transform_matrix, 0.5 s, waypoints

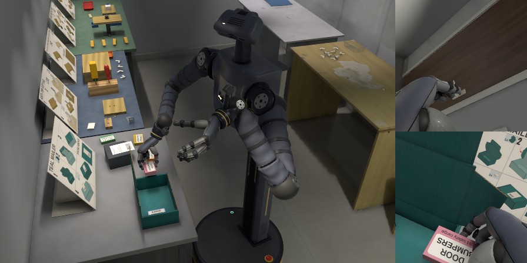R 454 -119 125, 8 38 -92, 98 -19 0, 30, tips 15 16 124, 15 77 125, 6 45 63, -10 43 56, -22 41 51. L 502 347 616, 93 -35 -9, -32 -92 22, 96, tips 15 12 123, 21 -106 124, 4 -106 125, -13 -107 122, -28 -104 102. Base. Camera 889 1215 1327, -37 -72 -59, -89 47 -1
right matrix: 0.176 0.981 0.076 0.454 0.905 -0.192 0.380 -0.119 0.388 0.002 -0.922 0.125; gripper: 0.030; thumb: 0.015 0.016 0.124; index: 0.015 0.077 0.125; middle: 0.006 0.045 0.063; ring: -0.010 0.043 0.056; little: -0.022 0.041 0.051
left matrix: 0.155 -0.322 0.934 0.502 0.174 -0.922 -0.347 0.347 0.972 0.217 -0.087 0.616; gripper: 0.096; thumb: 0.015 0.012 0.123; index: 0.021 -0.106 0.124; middle: 0.004 -0.106 0.125; ring: -0.013 -0.107 0.122; little: -0.028 -0.104 0.102
base: 0.000 0.000 0.000

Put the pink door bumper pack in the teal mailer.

right matrix: 0.216 0.972 0.090 0.478 0.893 -0.234 0.385 -0.022 0.396 -0.003 -0.918 0.098; gripper: 0.015; thumb: 0.016 0.034 0.121; index: 0.017 0.059 0.122; little: -0.021 0.041 0.051
left matrix: 0.155 -0.323 0.934 0.502 0.174 -0.921 -0.347 0.347 0.972 0.216 -0.087 0.616
